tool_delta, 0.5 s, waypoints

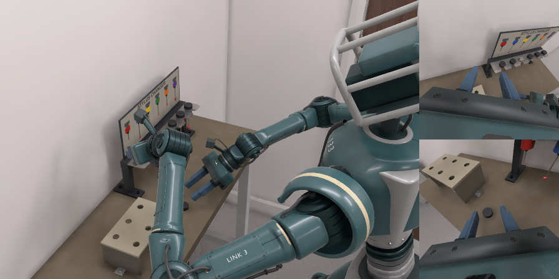R -45 929 1033, -77 58 -27, -34 0 94, 47. L -172 722 954, -47 57 67, 82 0 58, 48. Base. Camera 982, 0 59 81, 100 -1 0

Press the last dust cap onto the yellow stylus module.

R496491513502500498500 L500500500 B500500500
